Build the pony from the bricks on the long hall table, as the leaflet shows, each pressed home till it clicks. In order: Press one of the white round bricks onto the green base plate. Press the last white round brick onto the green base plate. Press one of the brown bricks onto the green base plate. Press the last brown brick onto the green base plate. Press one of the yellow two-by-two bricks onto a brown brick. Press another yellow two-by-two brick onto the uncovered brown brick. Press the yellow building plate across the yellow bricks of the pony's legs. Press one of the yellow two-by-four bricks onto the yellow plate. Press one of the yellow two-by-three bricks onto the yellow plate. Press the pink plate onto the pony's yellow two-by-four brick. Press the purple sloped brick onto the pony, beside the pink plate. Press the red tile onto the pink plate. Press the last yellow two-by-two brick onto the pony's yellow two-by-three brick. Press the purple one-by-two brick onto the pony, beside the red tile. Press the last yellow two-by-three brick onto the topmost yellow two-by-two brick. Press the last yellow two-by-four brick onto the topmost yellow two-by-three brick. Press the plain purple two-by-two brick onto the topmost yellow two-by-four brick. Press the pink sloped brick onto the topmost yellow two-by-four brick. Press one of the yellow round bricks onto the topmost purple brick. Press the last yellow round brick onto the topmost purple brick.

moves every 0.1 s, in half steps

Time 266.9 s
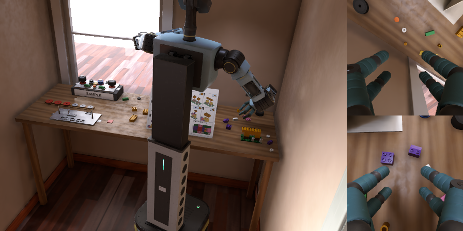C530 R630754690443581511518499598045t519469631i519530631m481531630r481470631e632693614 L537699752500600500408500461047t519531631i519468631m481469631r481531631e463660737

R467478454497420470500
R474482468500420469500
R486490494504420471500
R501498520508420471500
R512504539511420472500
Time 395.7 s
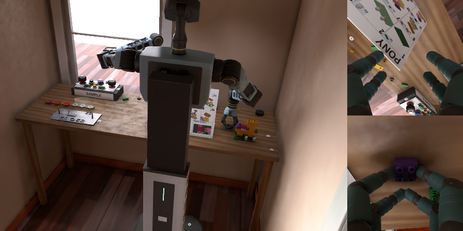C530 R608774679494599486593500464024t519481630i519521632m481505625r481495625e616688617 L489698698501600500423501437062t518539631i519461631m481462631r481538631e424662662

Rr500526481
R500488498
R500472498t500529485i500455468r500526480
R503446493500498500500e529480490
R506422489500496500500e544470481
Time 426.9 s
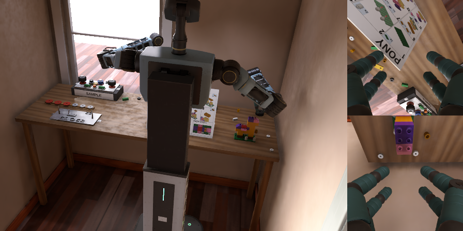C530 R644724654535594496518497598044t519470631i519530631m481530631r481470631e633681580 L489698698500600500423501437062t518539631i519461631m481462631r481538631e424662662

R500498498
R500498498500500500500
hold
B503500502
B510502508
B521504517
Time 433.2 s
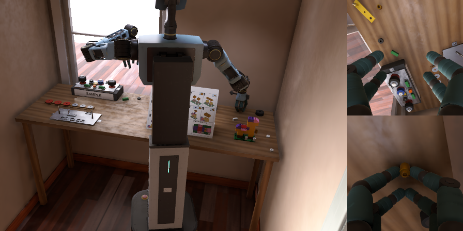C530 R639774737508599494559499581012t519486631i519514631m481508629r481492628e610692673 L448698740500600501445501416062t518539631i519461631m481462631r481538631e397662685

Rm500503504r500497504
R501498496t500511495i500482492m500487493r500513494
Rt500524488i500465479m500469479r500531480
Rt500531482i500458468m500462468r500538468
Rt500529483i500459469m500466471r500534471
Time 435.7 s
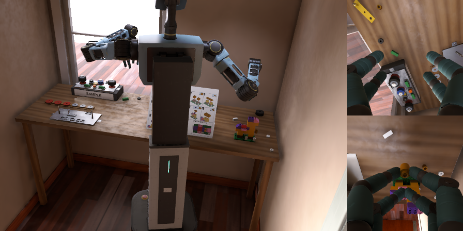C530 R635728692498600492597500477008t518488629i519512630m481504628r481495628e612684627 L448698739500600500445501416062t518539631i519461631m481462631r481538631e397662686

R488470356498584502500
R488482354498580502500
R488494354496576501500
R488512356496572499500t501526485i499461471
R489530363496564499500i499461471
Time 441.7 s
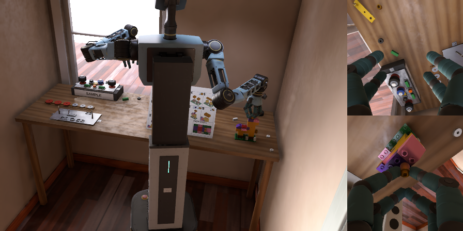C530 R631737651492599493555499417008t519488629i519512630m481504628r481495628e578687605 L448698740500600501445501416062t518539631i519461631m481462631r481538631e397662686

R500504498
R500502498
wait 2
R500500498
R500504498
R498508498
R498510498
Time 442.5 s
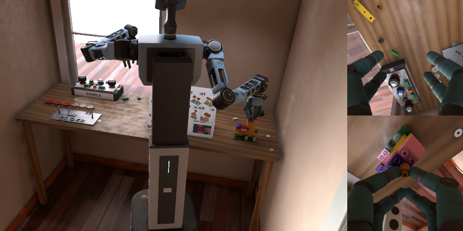C530 R632737651492599493555498417008t519488629i519512630m481504628r481495628e578687605 L448698739500600501445501416062t518539631i519461631m481462631r481538631e397662686

R500510498
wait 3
R500502498t500514494i500476488m500481489r500519489
R500504498t500501500i500501500m500499500r500499500
Rt500498500i500502500m500502500r500498500
R498500498t500496500i500504500m500504500r500496500
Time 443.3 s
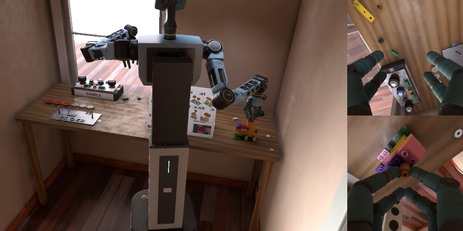C530 R632738651493600493555498417011t519486630i519514630m481505629r481493629e577687606 L448698739500600501445501416062t518539631i519461631m481462631r481538631e397662686

R498486498t500492500i500507500m500512501r500490501
R498470502498498500500t500490501i500509501m500513502r500488502
R489456517498490500500t500495501i500506501m500512502r500489502
R476450537500480500500r500493501
R459452567500464500500m500504501
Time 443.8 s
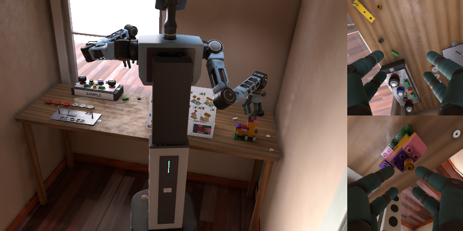C530 R631733652493599492558498418029t519477631i519522631m481519630r481481631e579687605 L448698739500600501445501416062t518539631i519461631m481462631r481538631e397662686

R447460593500448502500r500497500
R438470612500436502500t499500500m500502500
R435478619502430502500e588496536
R432484623502424502500m500501500e604484545
R430488623502420502500e623472558
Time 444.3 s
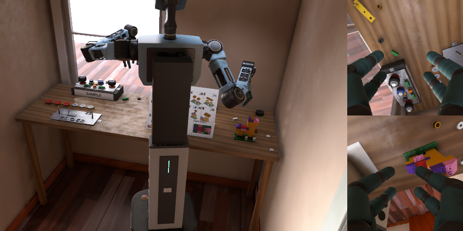C530 R618726675497599490587498451029t518478631i519523631m481522631r481477631e593687611 L448698740500600501445501416062t518539631i519461631m481462631r481538631e397662686

R428492622502416502500e627468581
R428494622502414502500e632460602
R429498620501412504500e623454620
R427498616501410504500e616440640
R428500614501410504500e602426654
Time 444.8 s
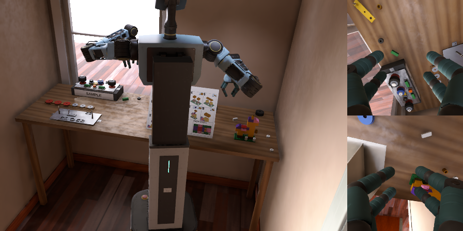C530 R604725701503599489599499510029t518478631i519523631m481523631r481477631e619678633 L448698740500600501445501416062t518539631i519461631m481462631r481538631e397662686

R428502610502412502500e582418663
R432504601502416502500e552426658
R437504591502422502500e526442642
R442504588502424502500e496490619
R439506592504422503500
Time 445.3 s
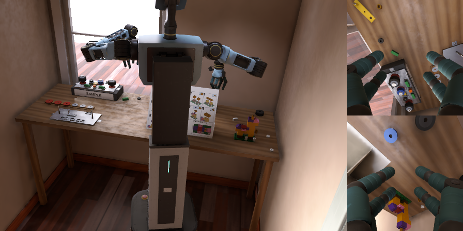C530 R591726720507599491580500560029t518478631i519523631m481523631r481477631e630666664 L448698740500600501445501416062t518539631i519461631m481462631r481538631e397662686

R430508598504416503500
R419512603502412502500
R409514601502408502500
R404518598502408502500
R398524593502408500500
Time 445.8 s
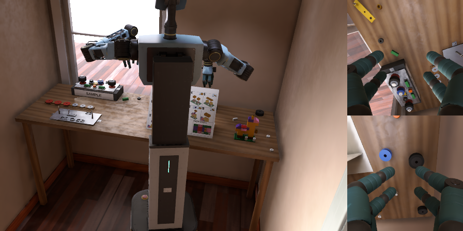C530 R574729742509599497527501596029t518478631i519523631m481523631r481477631e616680683 L448698740500600501445501416062t518539631i519461631m481462631r481538631e397662686

R395532589502408500500
R390540580502410500500
R388548572504412503500
R387560559504414503500
R389572549504418503500
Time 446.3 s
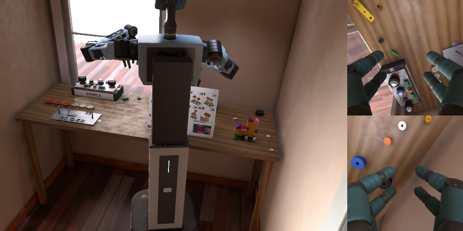C530 R553738758509600502465501594029t518478631i519523631m481523631r481477631e598685699 L448698740500600501445501416062t518539631i519461631m481462631r481538631e397662685

R396584542502422500500
R405596536502428500500
R422598530502436500500
R444594524504446503500
R465572517504462503500
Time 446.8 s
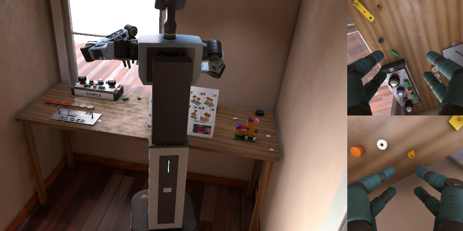C530 R535757766507600506425501567029t518478631i519523631m481523631r481477631e580688706 L448698740500600501445501416062t518539631i519461631m481462631r481538631e397662685

R482544509504478503500
hold
R500506500502496500500
hold
hold
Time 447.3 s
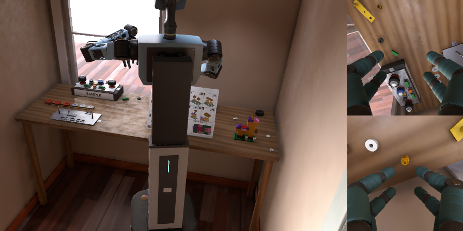C530 R532762768506600508419500559029t518478631i519523631m481523631r481477631e577688706 L448698740500600501445501416062t518539631i519461631m481462631r481538631e397662685

R504516501i500499500m500499500
R506532501t500503500i500494499m500494499r500505499
R506546501t500499500i500499500m500499500r500499500
R504550501t500500501m500501500r500500501
R502544500r500499501
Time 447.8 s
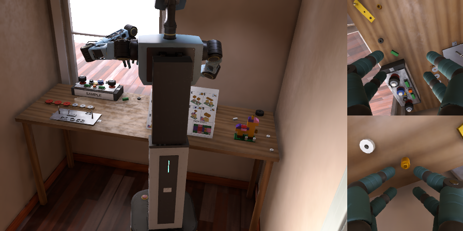C530 R533768768506600508419500559025t518478631i519520631m481520631r481479630e574689706 L448698740500600501445501416062t518539631i519461631m481462631r481538631e397662685

R500534500
R502522498i500501500
R502512498
hold
hold
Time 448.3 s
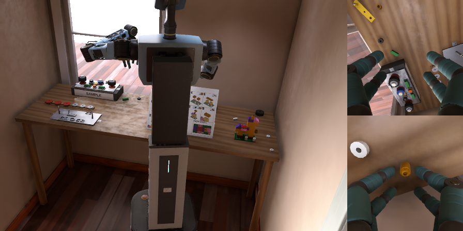C530 R533774768506600508419500559027t518478632i519522631m481522631r481478631e570690705 L448698740500600501445501416062t518539631i519461631m481462631r481538631e397662685

R500500498
hold
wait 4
R503496496
hold
hold
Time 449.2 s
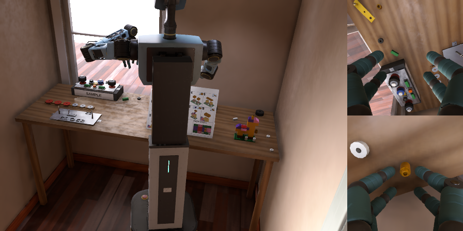C530 R533774768506600508419500559027t518478632i519522631m481522631r481478631e570690705 L448698740500600501445501416062t518539631i519461631m481462631r481538631e397662685

hold
Rt500507499i500494500m500495500r500506500
Rt500512499i500488500m500489500r500512500
R502500498t500506500m500489500
Rt500505500i500495500m500496500r500506500
Rt500501499i500498499m500498500r500501499
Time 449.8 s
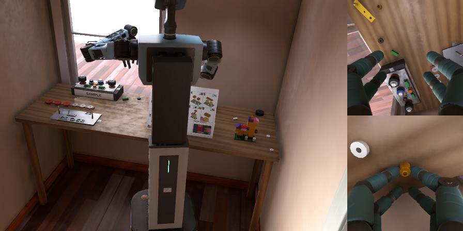C530 R533774768506600508419500559012t518486631i519514632m481513631r481488631e570690705 L448698740500600501445501416062t518539631i519461631m481462631r481538631e397662685

Rt500513495i500482492m500485493r500516492
Rt500522489i500468481m500471483r500530482
Rt500525486i500463475m500468478r500532478
Rt500523487i500465477m500474482r500526482
Rt500521489i500466479m500475484r500524484
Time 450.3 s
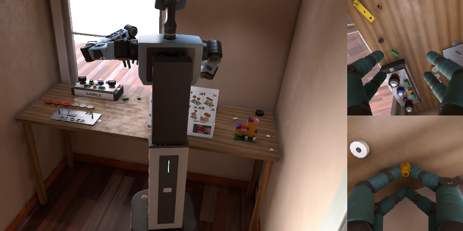C530 R533774768506600508419500559009t518488630i519513631m481506628r481496628e570690705 L448698740500600501445501416062t518539631i519461631m481462631r481538631e397662685

Rm500476484
Ri500467480m500476485r500523485
Rm500477485
hold
Rt501520490
R501490496
R501474496
R503452496
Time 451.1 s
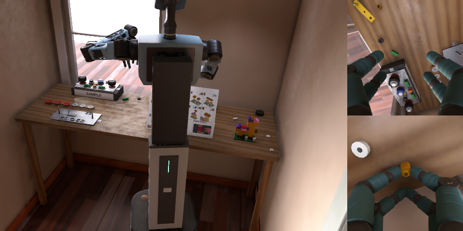C530 R533773768506600508419500559009t519488630i519514631m481506628r481496628e571690705 L448698740500600501445501416062t518539631i519461631m481462631r481538631e397662685

R502432498
R502412498
R500394498
R500382498
R500376498
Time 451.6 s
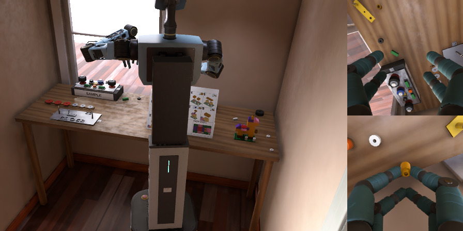C530 R533755768505600508419499559009t519488630i519514631m481506628r481496628e580687706 L448698740500600501445501416062t518539631i519461631m481462631r481538631e397662685

R502374498
R500376498
R502386498
R500402498
R502428498
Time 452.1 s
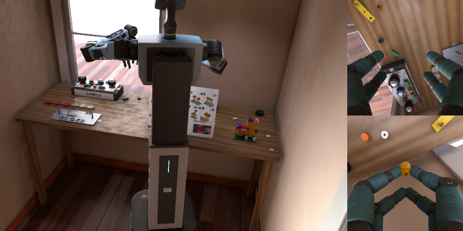C530 R533731768505599508419499559009t519488630i519514631m481506628r481496628e584682709 L448698740500600501445501416062t518539631i519461631m481462631r481538631e397662685

R501456496
hold
R500492498
R500498498500500498500
hold
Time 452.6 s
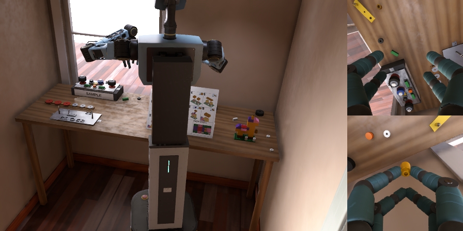C530 R533726768506600508419500559009t519488630i519514631m481506628r481496628e584680710 L448698740500600501445501416062t518539631i519461631m481462631r481538631e397662685

hold
hold
B499500495
B496499485
Rt499519491i501467481m500477486r500522486 B493499474
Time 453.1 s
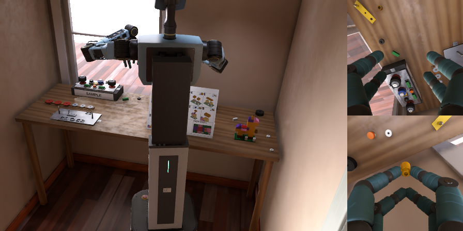C530 R535726767507599508420501561009t519488630i519514631m481506628r481496628e586680708 L450698740501600500443501418062t518539631i519461631m481462631r481538631e398662687

Ri501467481 B491499465
Ri501467481 B489499456
Ri501468481m500478486 B486498447
Ri501468481 B484498439
Ri501468481 B483498433
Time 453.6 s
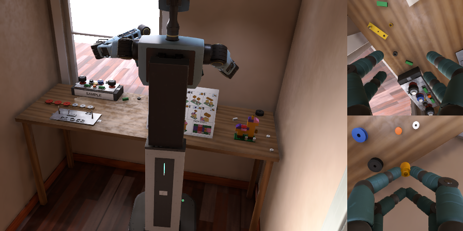C530 R560726754508599507432501574009t518488630i519513631m481506628r481496628e599680687 L471698742501600500430501429062t518539631i519461631m481462631r481538631e410662699

Ri501468481r500521486 B482498428
Ri501468481m500478487 B481498424
Ri501468481 B480498422
B480498421
B480498421
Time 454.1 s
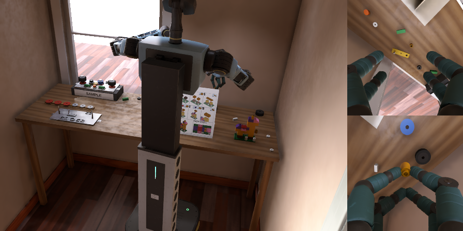C530 R594726723509599504456500590009t518488630i519513631m481506628r481496628e612680648 L506698738501600500412501452062t518539631i519461631m481462631r481538631e435662714

B480498423
B481498426
B482499431
B484499437
B486498444
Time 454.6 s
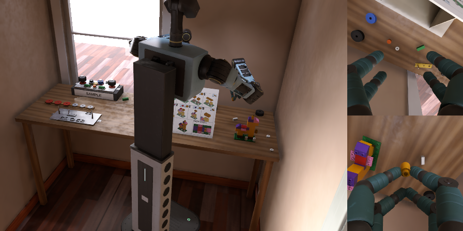C530 R617726687510599502482500598009t518488630i519513631m481506628r481496628e613680610 L535698725500600500403501478062t518539631i519461631m481462631r481538631e461662721

B488498452
B490499461
B492499471
B495499481
B498500491
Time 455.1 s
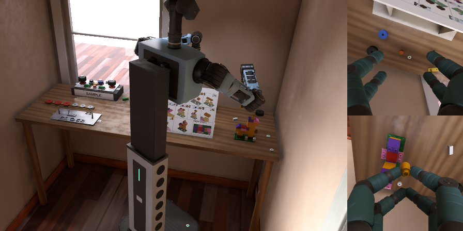C530 R624726666510599500496500600009t518488630i519513631m481506628r481496628e610680591 L549698715501600500400501491062t518539631i519461631m481462631r481538631e474662722

hold
hold
hold
hold
hold
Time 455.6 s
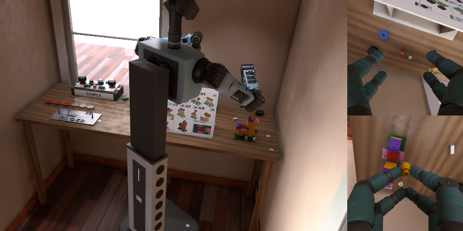C530 R624726667510599500496500600009t518488630i519513631m481506628r481496628e610680590 L549698715501600500400501491062t518539631i519461631m481462631r481538631e474662722

R508498488500526500500
R516498479500552500500
R519496474500572500500
R519494474500580500500
R518492472500584500500
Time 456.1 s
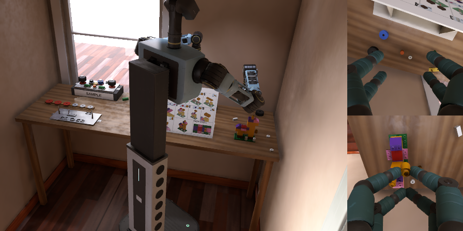C530 R626725664510599497524500597009t518488630i519513631m481506628r481496628e610682590 L549698715501600500400501491062t518539631i519461631m481462631r481538631e474662722

R518492475501584499500
R518492475501584499500
R516494477500584500500
R516494477499586499500
R516494477499586499500
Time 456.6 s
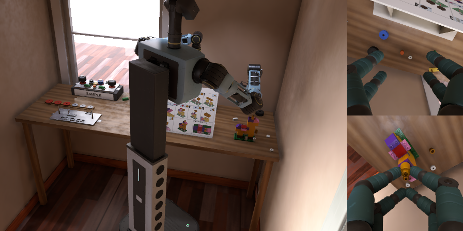C530 R631724658506600492579500562009t518488630i519513631m481506628r481496628e608684589 L549698715501600500400501491062t518539631i519461631m481462631r481538631e474662722

R518498475499584499500
R518502475500584500500
R518508475500584500500
R515516478500582500500
R511530482500572500500t501518492r500521487
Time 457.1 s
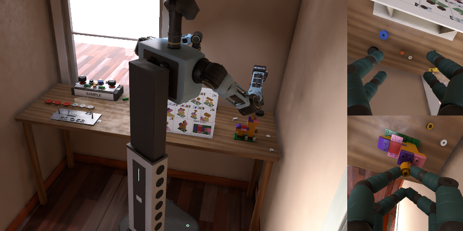C530 R634725654500599490600500507009t518488630i519513631m481506628r481496628e606686589 L549698715501600500400501491062t518539631i519461631m481462631r481538631e474662722

R508538488500558497500
R503532492500536497500e494506497
hold
R499506499500506500500
Rm500479487r500520487
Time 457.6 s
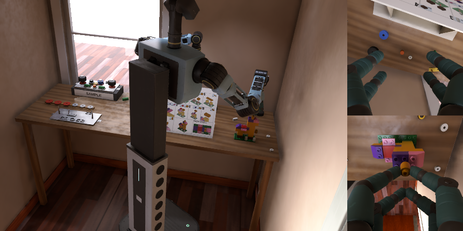C530 R635730652498599490598500480009t519488631i519513631m481506628r481496628e604688589 L549698715501600500400501491062t518539631i519461631m481462631r481538631e474661722

Ri501469482m500480488
hold
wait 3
R499504499501500499500
R497508500502500496500t499517492i501470482r500520488
R497512500
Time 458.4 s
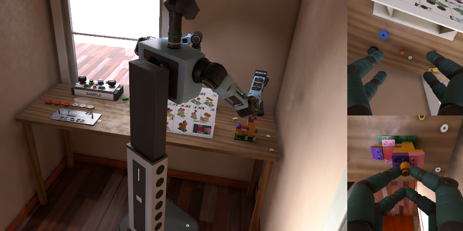C530 R635731653499600490598499480009t518488631i519513631m481506628r481496628e604688589 L549698715501600500400501491062t518539631i519461631m481462631r481538631e474661722

R497514500
R499516499
R497518497t501518492i501469482
R497518497
R499520496
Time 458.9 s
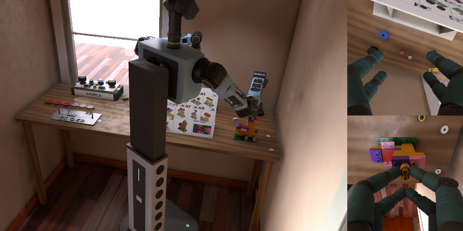C530 R635734653500600491598498480009t519488631i519513631m481506628r481496628e604689589 L549698715501600500400501491062t518539631i519461631m481462631r481538631e474661722

R499520496
R500508497
R499504496i501470483
R497504494
Ri501470483
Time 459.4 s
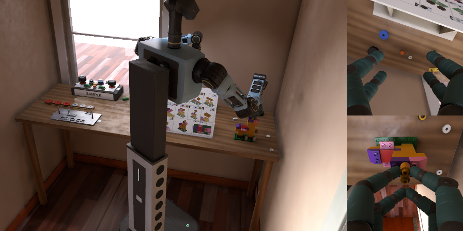C530 R635736653500600491598498480009t519488631i519513631m481506628r481496628e603689588 L549698715501600500400501491062t518539631i519461631m481462631r481538631e474661722

R499504496i501470483
Ri501470483
Ri501470483
Ri501470483
Rt499518492i502470483
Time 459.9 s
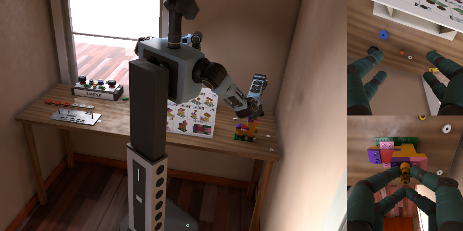C530 R635737653500600491598498480009t519488631i519513631m481506628r481496628e603689588 L549698715501600500400501491062t518539631i519461631m481462631r481538631e474661722

Ri502470483
Ri502470483
R497504497i502470483r500519488
R497506497i502470483
Ri502470483
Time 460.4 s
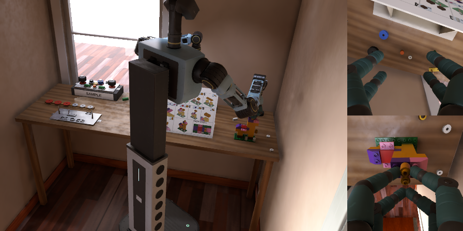C530 R635737653500600491598498480009t518488631i519513631m481506628r481496628e603690588 L549698715501600500400501491062t518539631i519461631m481462631r481538631e474661722

R500506497i502470483
Ri502470483
R499506496i502470483
Ri502470483
Ri501470483
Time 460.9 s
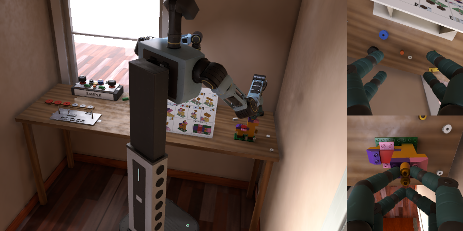C530 R635737653500600491598498480009t518488631i519513631m481506628r481496628e603690588 L549698715501600500400501491062t518539631i519461631m481462631r481538631e474661722

Ri501470483
Ri501470483
Ri501470483r500520488
Ri501470483
Ri501470483
R499506499i501470483
R499508499i501470483
Ri501470483
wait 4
